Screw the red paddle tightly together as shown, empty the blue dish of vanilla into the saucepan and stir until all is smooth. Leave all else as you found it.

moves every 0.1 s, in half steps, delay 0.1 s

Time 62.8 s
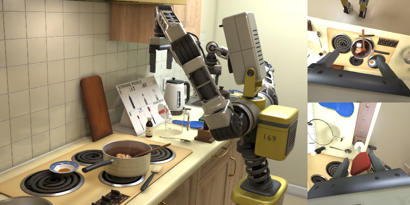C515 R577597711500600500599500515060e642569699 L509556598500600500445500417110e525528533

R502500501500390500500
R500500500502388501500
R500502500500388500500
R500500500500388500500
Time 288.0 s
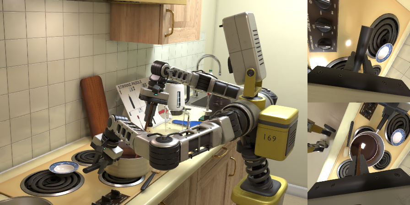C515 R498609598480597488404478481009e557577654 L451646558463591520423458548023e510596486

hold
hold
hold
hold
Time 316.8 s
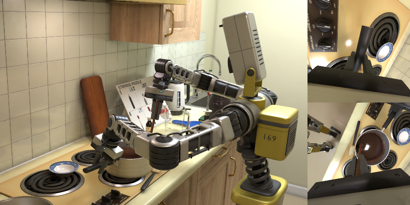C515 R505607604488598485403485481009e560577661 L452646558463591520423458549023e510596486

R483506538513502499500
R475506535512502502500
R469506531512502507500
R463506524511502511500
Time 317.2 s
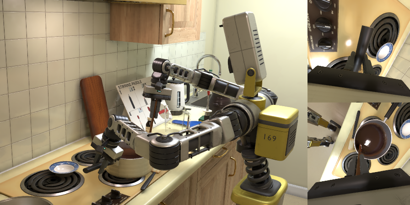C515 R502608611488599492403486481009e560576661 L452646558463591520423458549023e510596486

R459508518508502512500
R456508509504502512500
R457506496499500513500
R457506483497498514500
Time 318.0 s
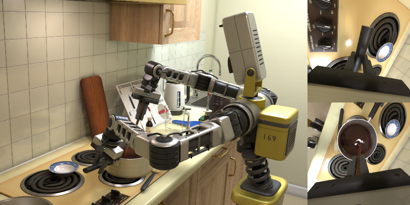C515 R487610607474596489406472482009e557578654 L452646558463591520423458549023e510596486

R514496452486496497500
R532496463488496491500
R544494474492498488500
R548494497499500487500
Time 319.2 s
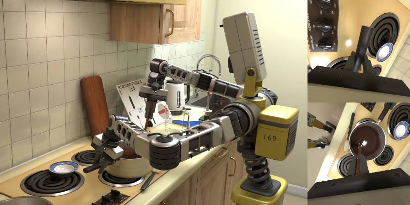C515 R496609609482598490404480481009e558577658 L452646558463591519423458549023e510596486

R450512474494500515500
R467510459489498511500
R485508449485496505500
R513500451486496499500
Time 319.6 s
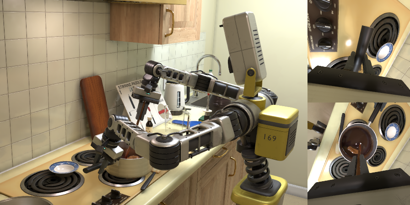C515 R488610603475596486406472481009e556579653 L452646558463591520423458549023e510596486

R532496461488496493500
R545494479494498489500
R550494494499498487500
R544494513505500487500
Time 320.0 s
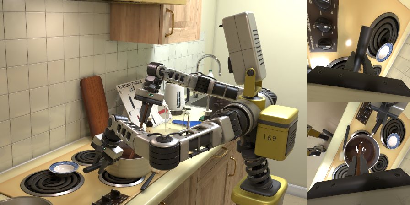C515 R495609597480596479405476481009e557579655 L452646558463591520423458549023e510596486

R537494532509502488500
R521496545512502492500
R504500549514502497500
R484504547514502503500
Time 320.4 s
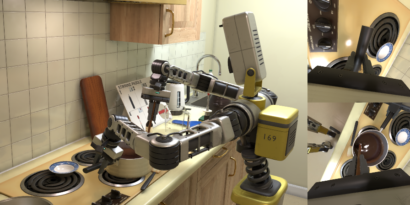C515 R502608604487598485403484481009e559577659 L452646558463591520423458549023e510596486

R467506541513502510500
R454506525510502513500
R445510509506502517500
R445514487500502517500
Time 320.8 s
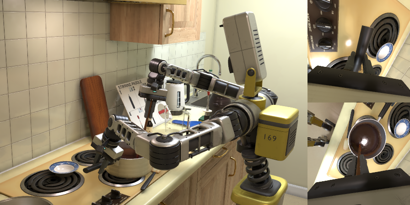C515 R495608610482598492404481481009e558576657 L452645558463591519423459549023e510596486

R450516470493498517500
R464512456487496512500
R482510448484496507500
R508506447483496500500
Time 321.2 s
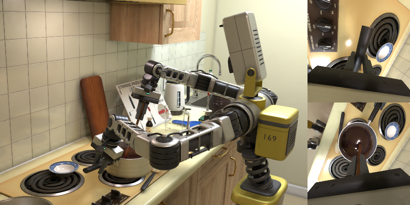C515 R487610604474596488406472482009e556578652 L452646558463591520423458549023e510596486

R528500455485496494500
R542494474491496490500
R549492489497498486500
R548492510503500486500
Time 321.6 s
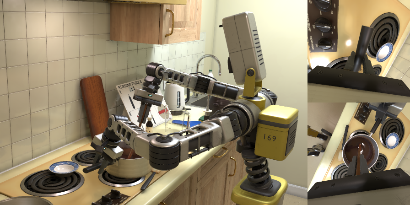C515 R494609596479596479405475481009e556579654 L452646558463591520423458549023e510596486

R540494529509502488500
R526498542512502492500
R509500549514502497500
R488502547514502503500
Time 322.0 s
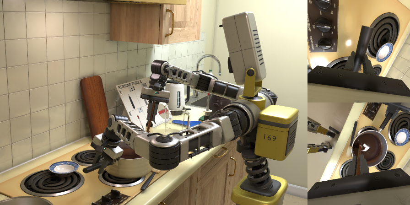C515 R501609603486598486403484481009e559577659 L452646558463591520423458549023e510596486

R470504540512502507500
R456504524506502511500
R450506508501500513500
R449506487496500516500
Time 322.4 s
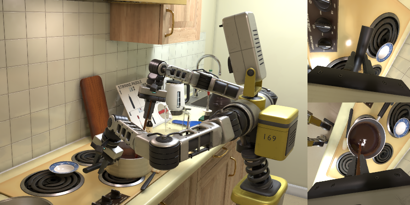C515 R494609610481598493404480481009e558576657 L452646558463591520423458549023e510596486

R453508471492500514500
R466510455489498513500
R484508449484496509500
R507506449484494502500e493524495
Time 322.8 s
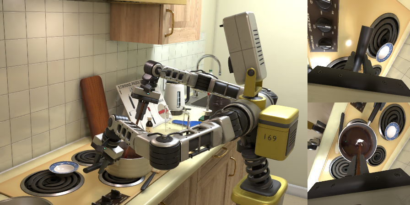C515 R487609603474596488406472482009e556577652 L452646558463591519423458549023e510596486

R527502457485494494500e496520500
R543500472490496487500
R548494493497500486500
R541494505501500487500
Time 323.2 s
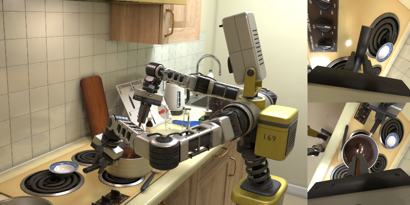C515 R494610596479596479405475481009e556580654 L452646558463591520423458549023e510596486

R530494512504500491500
R515498510
R505500504
hold
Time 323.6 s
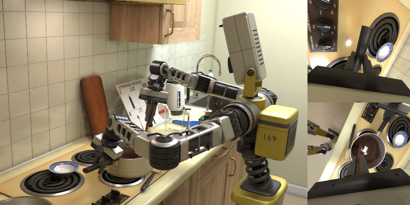C515 R499609598484597481404481481009e557579656 L452646558463591520423458549023e510596486

R500500500
hold
hold
hold
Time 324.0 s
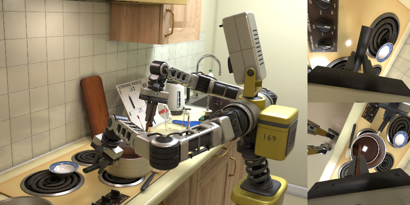C515 R499609598484597481404481481009e557579656 L452646558463591520423458549023e510596486

hold
hold
hold
hold
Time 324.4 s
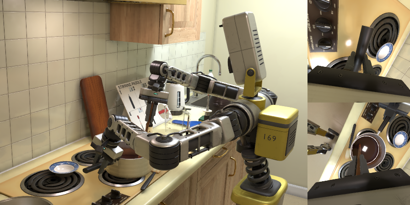C515 R499609598484597481404481481009e557579656 L452646558463591520423458549023e510596486

hold
hold
hold
hold
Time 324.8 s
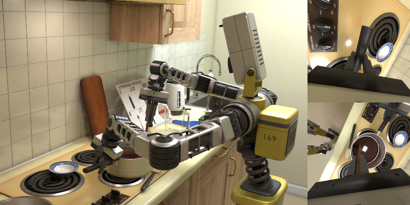C515 R499609598484597481404481481009e557579656 L452646558463591520423458549023e510596486

hold
hold
hold
hold
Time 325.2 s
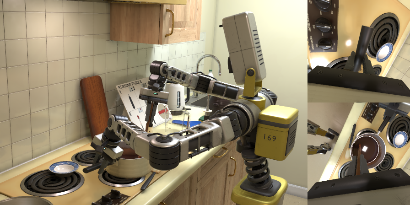C515 R499609598484597481404481481009e557579656 L452646558463591520423458549023e510596486

hold
hold
hold
hold
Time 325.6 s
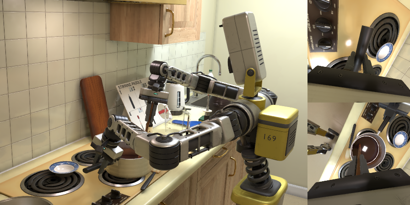C515 R499609598484597481404481481009e557579656 L452646558463591520423458549023e510596486

hold
hold
hold
hold
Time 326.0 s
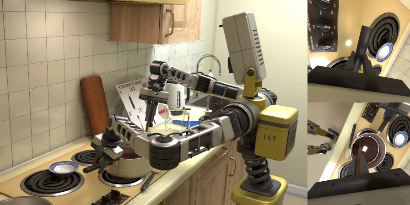C515 R499609598484597481404481481009e557579656 L452646558463591520423458549023e510596486

R501500503
R509498514503500497500
R516498530508502495500
R509498542512502496500
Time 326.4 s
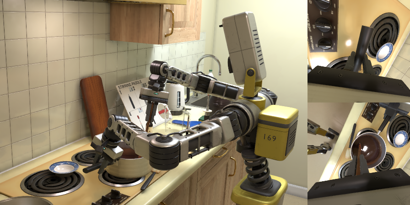C515 R500609600486597483403482481009e558579657 L452646558463591520423458549023e510596486

R494500547513502501500
R476504540512502507500
R459506527508502512500
R450506508503500514500
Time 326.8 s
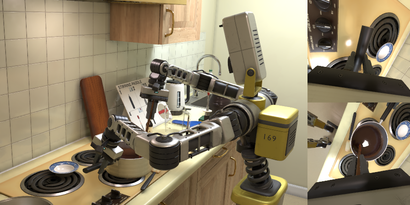C515 R498609609483598492404482481009e558577659 L452646558463591520423458549023e510596486

R448506495499500514500
R452506479495500513500
R459506467491498512500
R473504455487496510500
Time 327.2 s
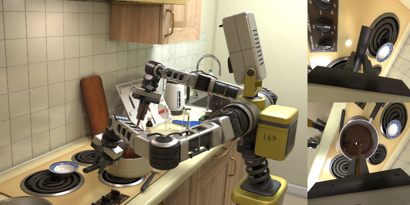C515 R487610607475596490405473481009e556578653 L452646558463591520423459549023e510596486

R489502451484496507500
R508500452485496500500
R527498459487496495500
R544494476491498490500
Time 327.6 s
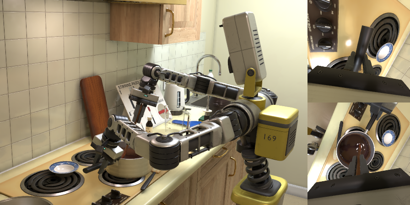C515 R487610597474595481406470481009e555580651 L452646558463591520423459549023e510596486

R552492493497498486500
R552494510501500486500
R547494523506500485500
R537494536509502488500
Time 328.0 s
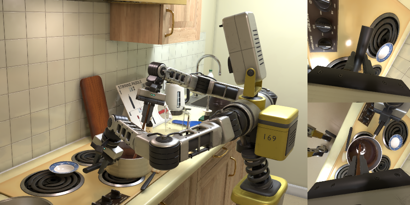C515 R498609596483596479404479481009e557579655 L452646558463591520423459549023e510596486

R524496544514502492500
R505500547513502499500
R486502546514502503500
R467504536512502509500
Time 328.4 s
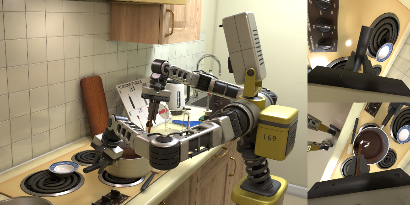C515 R501609606486598488403484481009e559577659 L452646558463591520423459549023e510596486

R455504523508502514500
R448506506501500513500
R447508492497500514500
R454508476495500513500
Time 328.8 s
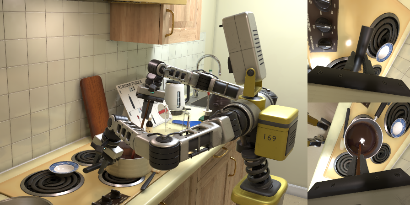C515 R491610609478597492405477481009e557577656 L452646558463591520423459549023e510596486

R463504464491498512500
R479502455486496508500
R493500448483496504500
R513500451485496500500
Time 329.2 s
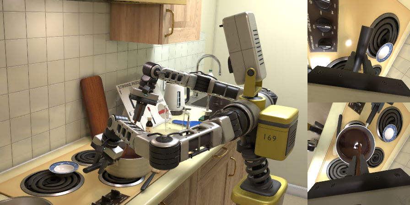C515 R486610602473595486406471482009e555578650 L452646558463591519423459549023e510596486

R530498460487494495500
R545494479491496490500
R553492497497500486500
R553494512501500486500
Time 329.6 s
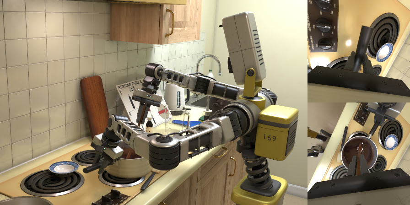C515 R493609595478595478405474481009e556580653 L452646558463591520423459549023e510596486

R546494526508500486500e507502520
R533496536511502489500
R519498544514502492500
R501500548513502499500
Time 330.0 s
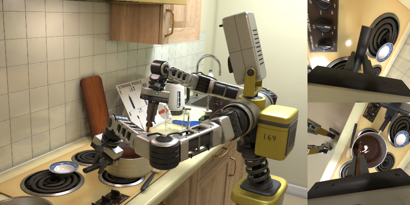C515 R501609601486598484403483481009e558579658 L452646558463591520423459549023e510596486

R483502545513502505500
R465504534511502511500
R453506520506502513500
R447506503501500513500
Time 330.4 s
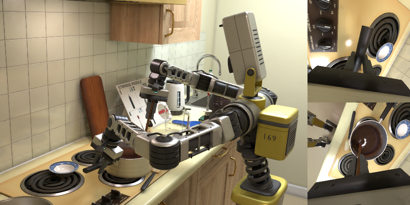C515 R497609609482598492404481481009e558578658 L452646558463591520423459549023e510596486

R447506488497500514500
R454506474492500514500
R465506463489498511500
R482502452487496506500
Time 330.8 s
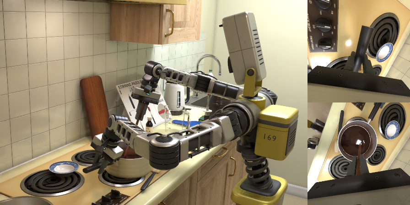C515 R487610606473596490406472482009e556578653 L452646558463591519423459549023e510596486

R498504445484494502500
R517504451484494498500
R534500462484494492500
R547498478488496487500
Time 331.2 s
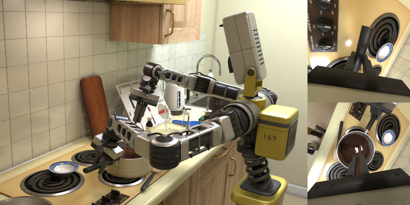C515 R488610597474595482406471481009e555580651 L452646558463591519423458549023e510596486

R553494497497500486500
R552494514503500486500
R545494528508500486500
R532496540511502489500
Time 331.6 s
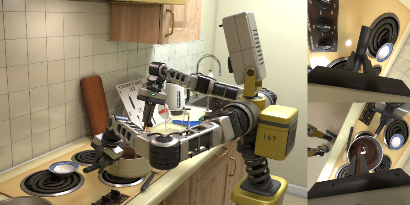C515 R499609597484597480404480481009e557580656 L452646558463591520423458549023e510596486

R517498545513502494500
R496500548514502501500
R479502543513502505500
R462504530509502510500
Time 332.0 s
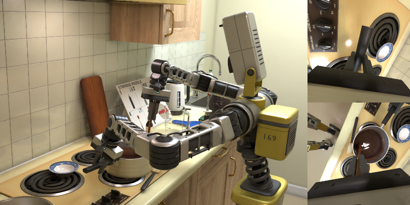C515 R500609607485598489403484481009e559578659 L452646558463591520423458549023e510596486

R450506517506502513500
R446506500500500515500
R450506485496500516500
R458506471491498512500
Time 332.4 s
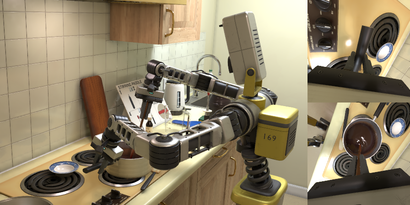C515 R490610609477597492405475481009e557578656 L452646558463591520423458549023e510596486

R467504459490498509500
R483504450485496505500
R501504447482494502500
R523502453484494498500
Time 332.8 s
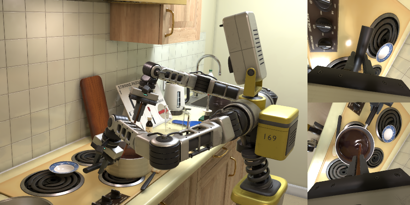C515 R485610601473595486406471482009e555579650 L452646558463591520423458549023e510596486

R540500464487494490500
R551498484491496484500
R551496501496500483500
R540494513502500488500
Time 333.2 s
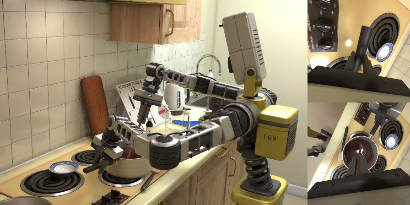C515 R494609595479596479405475481009e556580654 L452646558463591520423458549023e510596486

R529496518505500491500
R516498513
hold
hold
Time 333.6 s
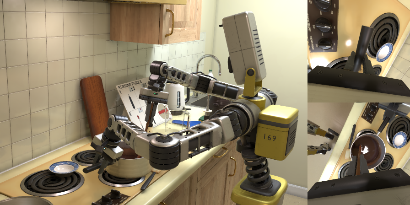C515 R499609598484597481404480481009e557579656 L452646558463591520423458549023e510596486

hold
hold
hold
hold
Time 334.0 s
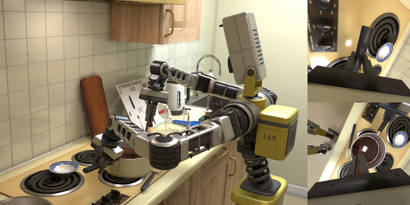C515 R499609598484597481404480481009e557579656 L452646558463591520423458549023e510596486

hold
hold
hold
hold
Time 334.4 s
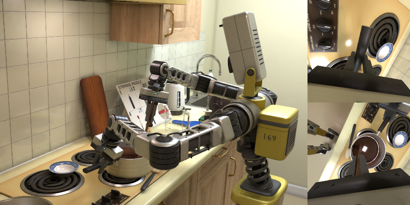C515 R499609598484597481404480481009e557579656 L452646558463591520423458549023e510596486

hold
hold
hold
hold
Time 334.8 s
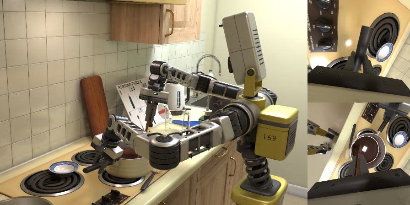C515 R499609598484597481404480481009e557579656 L452646558463591520423458549023e510596486

hold
hold
hold
hold
